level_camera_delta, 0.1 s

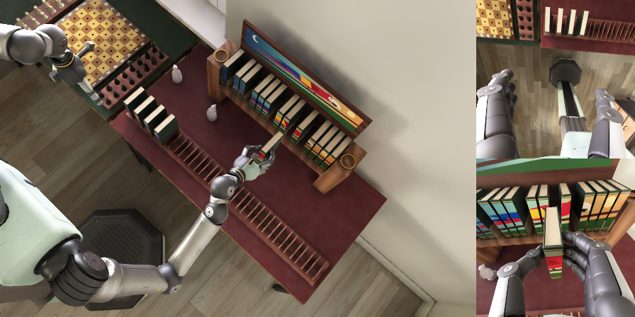R 166 1252 421, 64 41 65, 72 -2 -69, 19, tips 0 -22 144, 23 16 146, 0 15 146, -23 15 146. L -413 1045 552, 0 100 0, 74 0 -67, 126, tips 0 76 145, 23 -74 147, 0 -74 147, -23 -74 147. Base. Camera 1552, 6 95 30, 100 -6 0

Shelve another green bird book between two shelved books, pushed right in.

R522495510501501499485t500523490i500488495m500486495r500487495 L500500500 B500500500
